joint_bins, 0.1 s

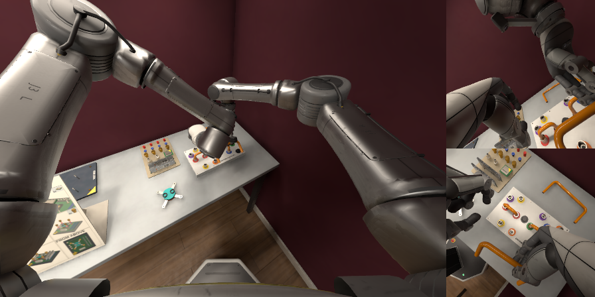R joints 88 24 -85 68 107 -88 25, 626 -38 971, -70 -36 -62, 47 42 -78, 7, tips 17 39 135, 26 62 136, 7 62 135, -11 46 60. L joints 108 30 -113 110 -125 89 -42, 599 98 992, 29 18 -94, -82 -46 -34, 13, tips 16 -30 122, 18 -71 124, 7 -47 80, -11 -43 71. Torso joints 759. Base. Camera 138 0 1457, 68 -1 -74, -1 -100 0

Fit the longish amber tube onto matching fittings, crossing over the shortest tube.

128 126 131 126 126 130 117 0 128 128 128 128 128 128 128 128 128 128 128 128 128 145 126 131 128 114 120 31 128 128 128 128 128 128 128 128 128 128 128 128 128 128 128 128
